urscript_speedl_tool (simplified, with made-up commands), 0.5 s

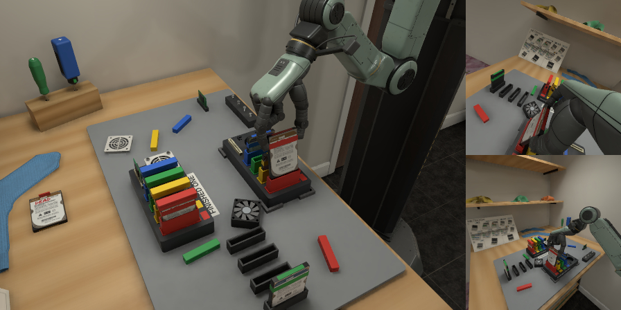R 103 481 617, 12 96 -24, -89 0 -46, 42, tips 19 15 149, 19 98 150, 8 54 76, -13 51 68. Base. Camera 649, 0 65 76, 100 0 0

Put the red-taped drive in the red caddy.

speedl(in_tool([0.021, 0.001, 0.024, 0.00, -0.35, 0.00]), a=5)
rq_move(196)
set_thumb([0.000, 0.000, 0.000])
set_index([0.000, 0.000, 0.000])
set_middle([0.000, 0.000, 0.000])
set_ring([0.000, 0.000, 0.000])
set_base([0.000, 0.000, 0.000])
